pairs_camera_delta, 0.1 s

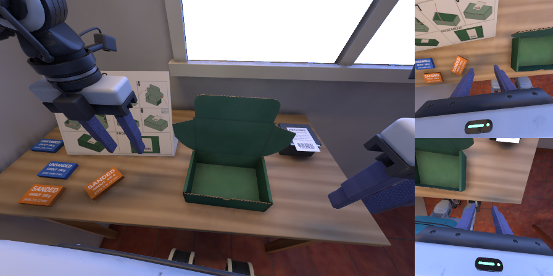R 262 113 244, 0 68 73, 99 10 -10, 49. L -198 21 336, -2 66 75, 100 4 -2, 60. Base. Head 8 47. Camera 1245, 0 -68 -73

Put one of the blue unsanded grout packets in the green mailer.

R: position x=-1 y=+0 z=+0 rotation rx=+0.0 ry=+0.1 rz=+0.0 | L: position x=-48 y=+3 z=+10 rotation rx=+3.0 ry=-10.0 rz=-7.1 grip=+4 | base forward=+0 left=+0 turn_left=+0.0
